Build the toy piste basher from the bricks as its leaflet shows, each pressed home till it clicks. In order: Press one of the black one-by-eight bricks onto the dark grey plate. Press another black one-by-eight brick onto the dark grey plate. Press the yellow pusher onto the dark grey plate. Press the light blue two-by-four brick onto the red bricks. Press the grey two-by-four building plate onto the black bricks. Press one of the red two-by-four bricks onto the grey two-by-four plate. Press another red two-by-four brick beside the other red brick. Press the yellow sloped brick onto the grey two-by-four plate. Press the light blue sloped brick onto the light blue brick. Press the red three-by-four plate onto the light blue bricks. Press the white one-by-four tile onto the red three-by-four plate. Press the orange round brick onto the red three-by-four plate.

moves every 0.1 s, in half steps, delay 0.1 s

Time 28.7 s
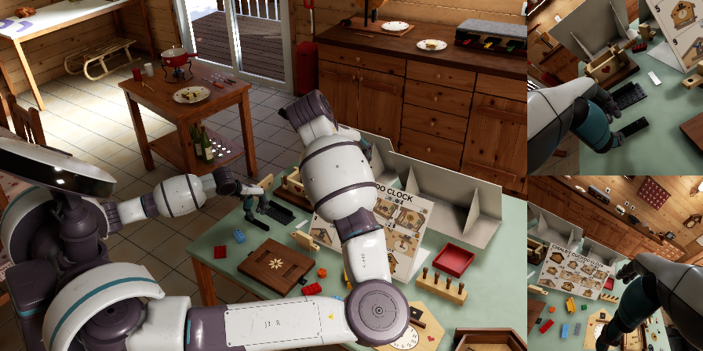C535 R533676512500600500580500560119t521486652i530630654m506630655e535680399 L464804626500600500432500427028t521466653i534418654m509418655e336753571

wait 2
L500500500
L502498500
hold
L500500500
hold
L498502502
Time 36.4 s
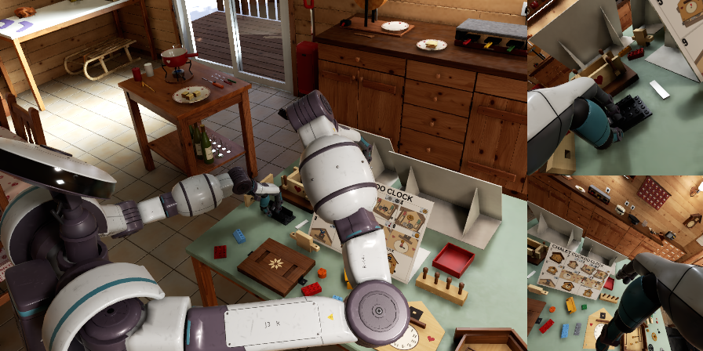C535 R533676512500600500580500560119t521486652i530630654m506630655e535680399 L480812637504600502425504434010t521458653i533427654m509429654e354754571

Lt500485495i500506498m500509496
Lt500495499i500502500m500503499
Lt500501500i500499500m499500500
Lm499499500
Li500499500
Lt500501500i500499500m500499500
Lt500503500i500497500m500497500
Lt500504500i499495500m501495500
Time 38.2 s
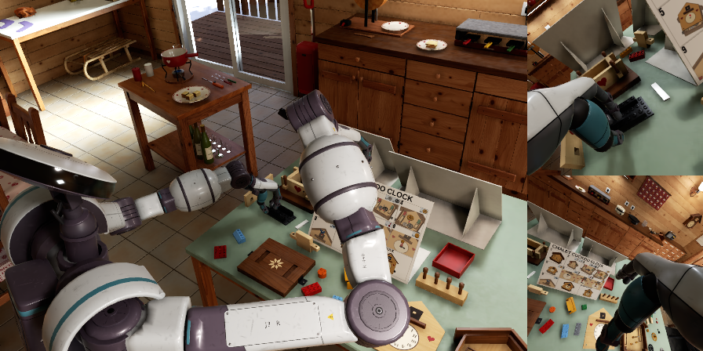C535 R534676512500600500580500560119t521486652i530630654m506630655e535680399 L477806636501600500425501433022t521463653i533421655m509421654e352751573

L492514499m501499501
L500520500
L500526500
L498534498m500499500
L498536498i501496501
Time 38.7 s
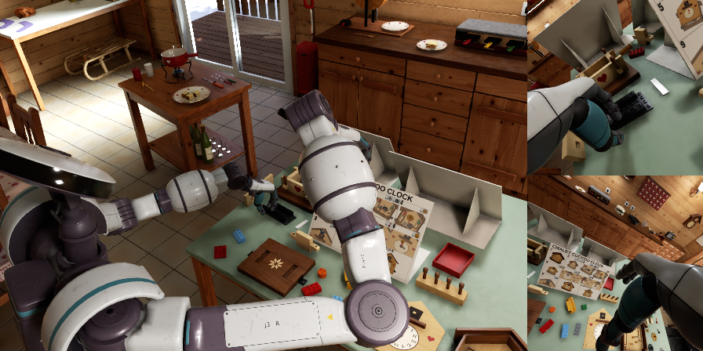C535 R533676512500600500580500560119t521486652i530630654m506630655e535680399 L475808636501600500425501433020t521463653i533424653m509422654e350752573

L498538498i501495502
L498540500i501494502m500497502
Li502492503m500496502
L496538499i502491503m500495503
L496530499i502490504
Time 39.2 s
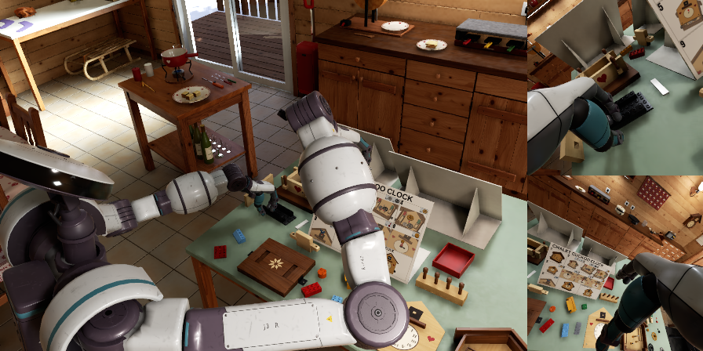C535 R533676511500600500580500560119t521486652i530630654m506630655e535681399 L475808636502600501425502433019t521463653i533425653m509423653e350752572

L498520498i502489504m500494503
L498512500i502489504
L500506502i502489503
L500498502
L502490500m500499501
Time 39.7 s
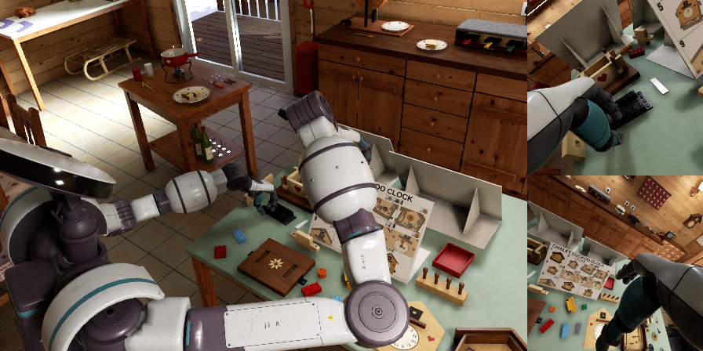C535 R533676512500600500580500560119t521486652i530630654m506630655e535681399 L474808636501600500425501433024t521463653i534420656m509418655e349752573

L502476500i501497500m500502499
L500462500i499505498m500503499
L498458500i499507498
L500464498
L500480498i499503499
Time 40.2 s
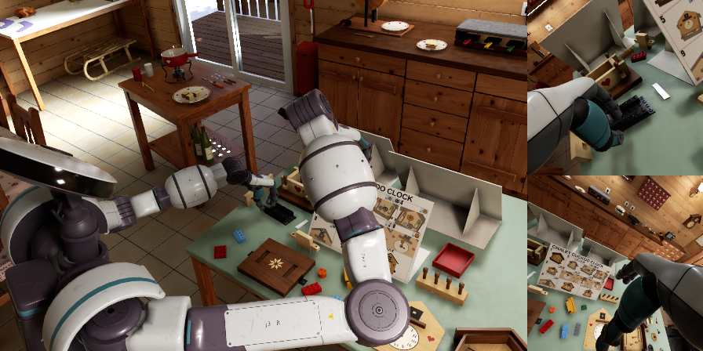C535 R533675512500600500580500560119t521486652i530630654m506630655e535680399 L474799636500600500425500433024t521463653i534418655m509420655e349749575

hold
hold
hold
L500502500
hold
L500504500
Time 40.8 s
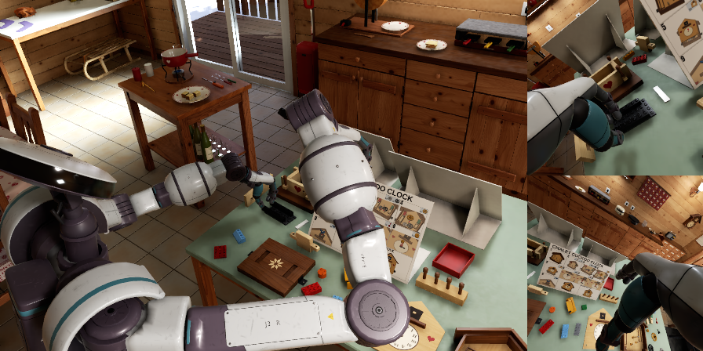C535 R533675512500600500580500560119t521486652i530630654m506630655e535680399 L475797636500600500425500433023t521463653i533420654m509420655e349749575

hold
hold
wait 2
Lt500506501i500492502m500505497
Lt500521503i497476504m498519482
Lt500534502i495465502m498525461
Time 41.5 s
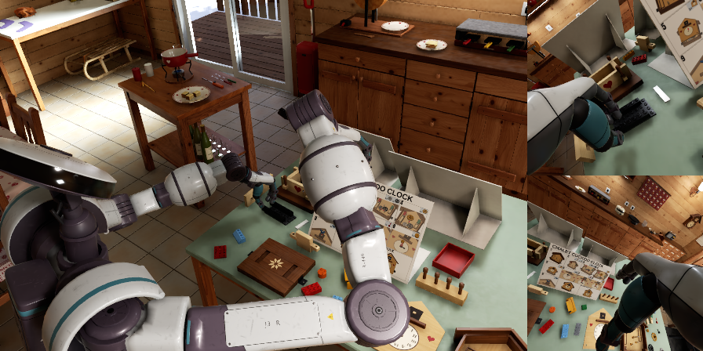C535 R533676512500600500580500560119t521486652i530630654m506630655e535680399 L475798636500600500425500433026t521466654i533416656m509423653e349749575

Lt500542498i491462497m500516452
Lt500531496i493473495m501504462
Li493486496m501500479
Lm501501490
hold
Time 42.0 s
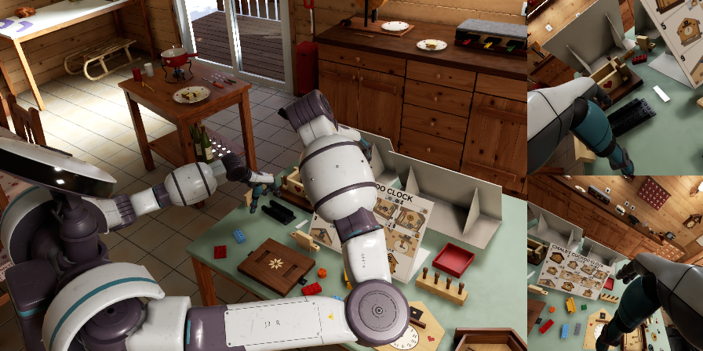C535 R533676512500600500580500560119t521486652i530630654m506630655e535680399 L475798636500600500425500433085t521513652i523371653m508444596e349749575

L500500500t500499500i499502500m500501498
L502488498500498500500t500496501i500504501
L505474491500494500500t500493502i500503501e501490506
L519466475500488500500t500486503i500507502m500500497
L536470455500480500500t500496501i499500500m500500499
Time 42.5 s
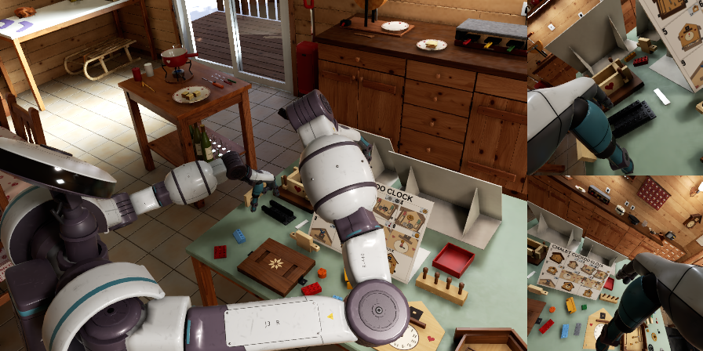C535 R533675512500600500580500560119t521486652i530630654m506630655e535680399 L476793634500600500429500430073t521506654i521379655m508445592e350748576

L554480434500474500500t500493501i500506501m500500498
L564484423500470502500t500491501i500510502m500500496
L568488418500466502500t500505499i500495499m500500502
L569492416500466502500
L569496414500466502500e590526464
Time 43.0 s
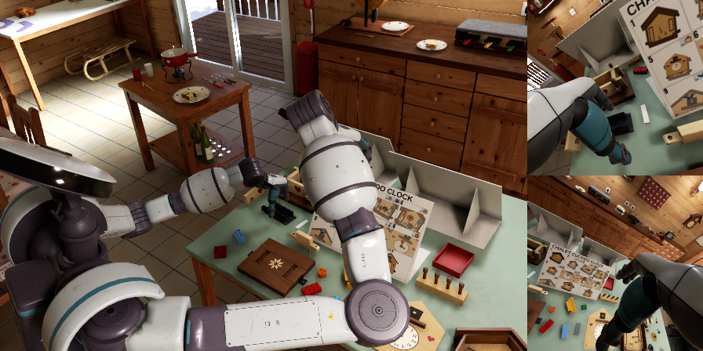C535 R534676512500600500580500560119t521486652i530630654m506630655e535680399 L490789616500600500448500414066t521501655i521383656m508446591e363754570

L569494414500466502500m500500501e594520461
L569494414500466502500e597516455
L571492416500466502500
L569494416500466502500
L569496414500468502500
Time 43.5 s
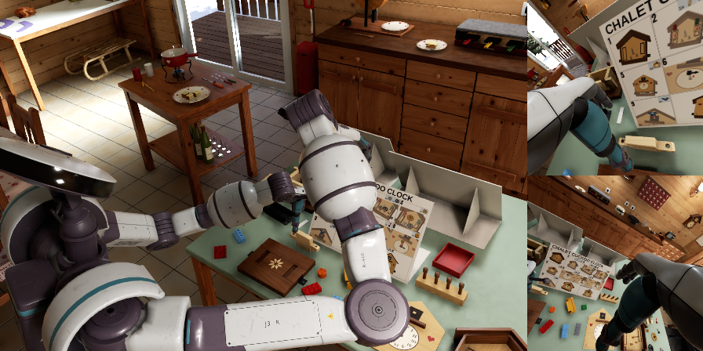C535 R533676512500600500580500560119t521486652i530630654m506630655e535680399 L509787594500600499477499403075t521507654i521378655m508446593e387759559

L569494414502476502500
L569494414502486502500e582490453
L569494416
L569494416500498500500
L567496416
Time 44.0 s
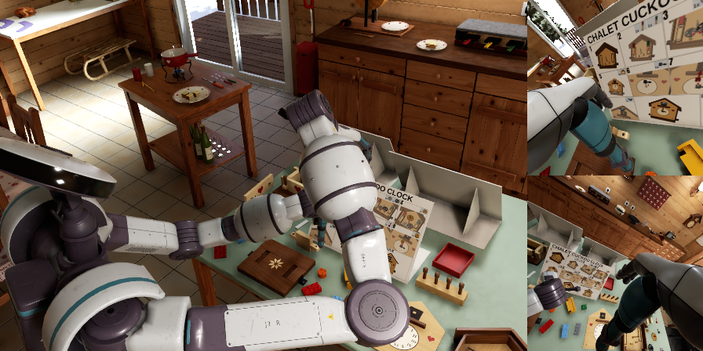C535 R533676512500600500580500560119t521486652i530630654m506630655e535680399 L527785572500600500493500400075t521507654i521378655m508446593e410759545

L567502416e564486451
L566510418e560484452
L562522423
L549542441
L533556459
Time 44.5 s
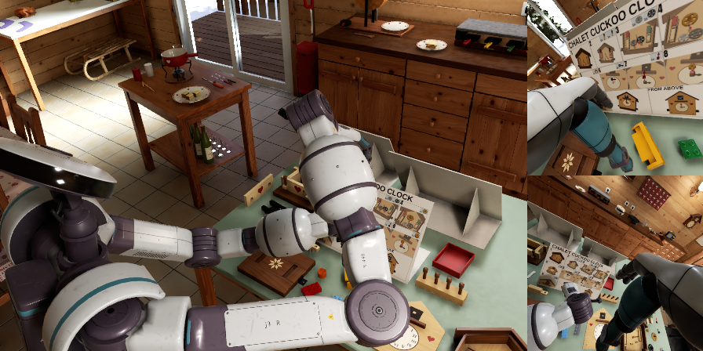C535 R534676512500600500580500560119t521486652i530630654m506630655e535680399 L544788550500600500493500400075t521507654i521378655m508446593e427755531

L515560480
L505554493
L500542500
L500532500
L500516500
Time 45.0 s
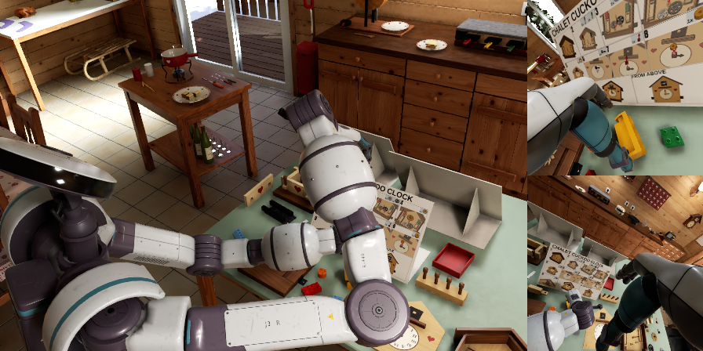C535 R533676512500600500580500560119t521486652i530630654m506630655e535680399 L547802546500600500493500400075t521507654i521378655m508446593e430758523

hold
hold
hold
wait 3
L500498500
hold
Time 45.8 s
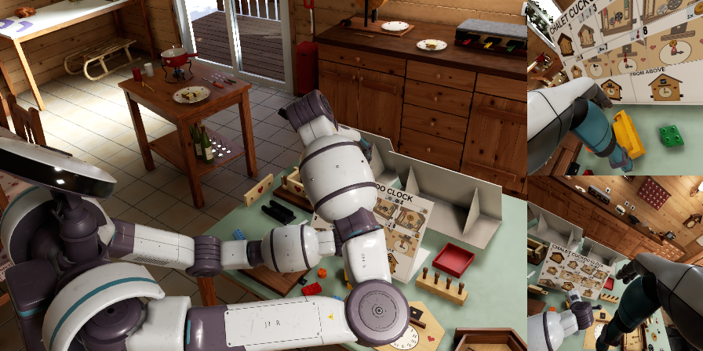C535 R533676512500600500580500560119t521486652i530630654m506630655e535680399 L547803546500600500493500400075t521507654i521378655m508446593e429758523

hold
hold
L497512496
L493524493
L493534493498502500500e490508501
L498534498
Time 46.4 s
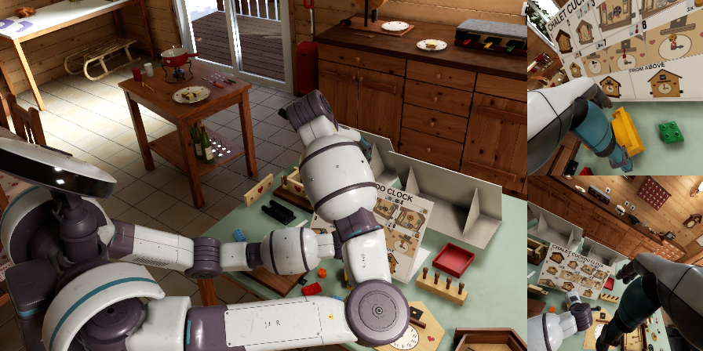C535 R534676512500600500580500560119t521486652i530630654m506630655e535680399 L546807545500600500492500400075t521507654i521378655m508446593e428759523

L498530502
L498524500
L500512498
hold
L500500500
